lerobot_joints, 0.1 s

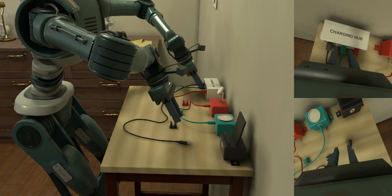R joints 84 51 -107 131 -135 80 99, 408 -190 80, 45 -9 -89, -19 -98 0, 27. L joints 85 46 -111 107 -135 56 79, 526 199 46, 52 -2 -85, -1 -100 1, 30. Torso joints 372. Base. Camera 359 -1059 496, -5 92 -38, 100 4 -2
{"right_j1.pos": 84.0, "right_j2.pos": 50.7, "right_j3.pos": -106.6, "right_j4.pos": 130.9, "right_j5.pos": -134.6, "right_j6.pos": 80.2, "right_j7.pos": 99.5, "right_grip.pos": 25, "left_j1.pos": 85.2, "left_j2.pos": 46.5, "left_j3.pos": -111.1, "left_j4.pos": 107.1, "left_j5.pos": -134.6, "left_j6.pos": 56.3, "left_j7.pos": 79.2, "left_grip.pos": 27, "t1.pos": 372.3, "forward.pos": 0.0, "left.pos": 0.0, "turn_left.pos": 0.0}

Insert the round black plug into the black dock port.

{"right_j1.pos": 82.9, "right_j2.pos": 52.2, "right_j3.pos": -108.8, "right_j4.pos": 126.7, "right_j5.pos": -135.7, "right_j6.pos": 76.7, "right_j7.pos": 99.6, "right_grip.pos": 25, "left_j1.pos": 88.1, "left_j2.pos": 48.8, "left_j3.pos": -110.3, "left_j4.pos": 113.1, "left_j5.pos": -133.0, "left_j6.pos": 60.2, "left_j7.pos": 79.8, "left_grip.pos": 27, "t1.pos": 372.6, "forward.pos": 0.2, "left.pos": 0.0, "turn_left.pos": 0.0}
